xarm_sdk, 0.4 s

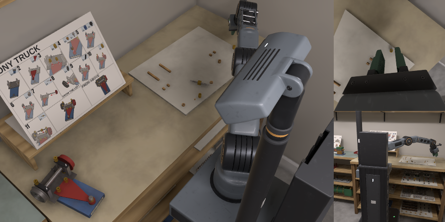R 446 -618 117, 32 -37 -88, -75 -66 0, 28. Base. Camera -185 659 1186, 41 -51 -76, -78 -63 0
arm.set_servo_cartesian([446.1, -618.1, 117.0, 179.9, -28.9, -48.9])
arm.set_gripper_position(254)
base.move(0.0, 0.0, 0.0)

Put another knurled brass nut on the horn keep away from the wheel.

arm.set_servo_cartesian([447.1, -617.6, 76.5, 179.9, -28.9, -48.9])
